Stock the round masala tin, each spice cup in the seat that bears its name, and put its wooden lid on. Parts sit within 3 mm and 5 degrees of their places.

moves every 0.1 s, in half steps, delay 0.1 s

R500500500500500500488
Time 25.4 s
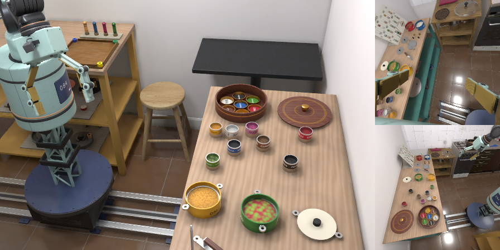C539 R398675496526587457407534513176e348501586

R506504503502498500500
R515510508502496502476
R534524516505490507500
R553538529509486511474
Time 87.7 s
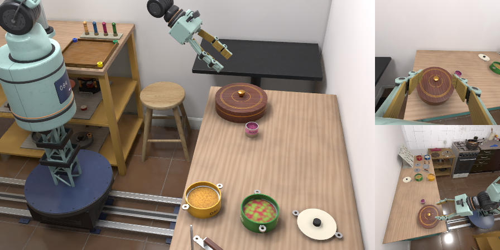C539 R528703612573561469461500408100e436538638

hold
hold
hold
hold
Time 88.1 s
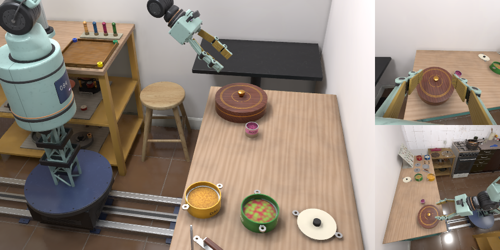C539 R528704612573561469460500408100e436538638

done
